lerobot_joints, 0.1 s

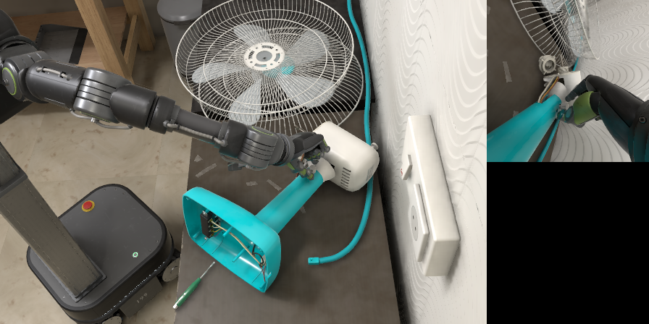R joints 157 70 -33 51 14 -43 -119, 396 -659 106, 18 -43 -88, 91 42 -2, 15, tips 16 29 114, 18 70 113, 7 50 71, -12 46 63, -26 44 58. Torso joints 708. Camera -128 -1172 1102, 34 51 -79, 72 -69 -13
{"j1.pos": 157.0, "j2.pos": 69.7, "j3.pos": -33.1, "j4.pos": 50.6, "j5.pos": 13.8, "j6.pos": -43.0, "j7.pos": -118.9, "grip.pos": 17, "thumb_x.pos": 16.2, "thumb_y.pos": 29.3, "thumb_z.pos": 113.8, "index_x.pos": 18.1, "index_y.pos": 70.4, "index_z.pos": 112.8, "middle_x.pos": 6.5, "middle_y.pos": 49.6, "middle_z.pos": 70.6, "ring_x.pos": -11.7, "ring_y.pos": 46.4, "ring_z.pos": 63.1, "little_x.pos": -25.7, "little_y.pos": 44.1, "little_z.pos": 57.9, "t1.pos": 708.2}

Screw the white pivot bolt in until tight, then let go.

{"j1.pos": 156.7, "j2.pos": 68.6, "j3.pos": -33.8, "j4.pos": 51.7, "j5.pos": 14.1, "j6.pos": -41.7, "j7.pos": -117.1, "grip.pos": 16, "thumb_x.pos": 16.2, "thumb_y.pos": 33.3, "thumb_z.pos": 113.8, "index_x.pos": 17.1, "index_y.pos": 74.4, "index_z.pos": 113.8, "middle_x.pos": 6.5, "middle_y.pos": 49.8, "middle_z.pos": 70.1, "ring_x.pos": -11.6, "ring_y.pos": 46.4, "ring_z.pos": 63.2, "little_x.pos": -26.1, "little_y.pos": 43.5, "little_z.pos": 57.2, "t1.pos": 708.2}
